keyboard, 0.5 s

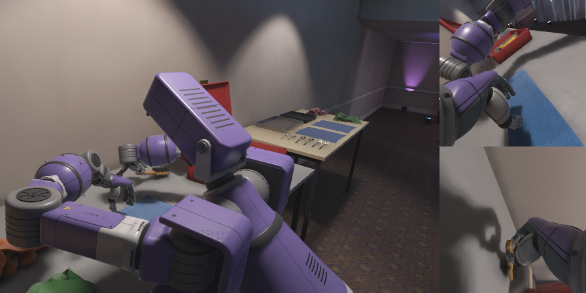R -291 552 1245, 46 72 52, -67 -10 74, 11, tips 15 35 123, 20 65 126, 4 56 124, -12 55 122. L -275 535 913, 5 100 8, -50 10 -86, 50, tips 15 -14 124, 21 -79 125, 4 -79 125, -13 -80 122. Base. Camera 604, 3 31 95, 100 -9 0

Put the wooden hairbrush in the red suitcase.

R> x10 L> d26 f31 w31 k6 j4
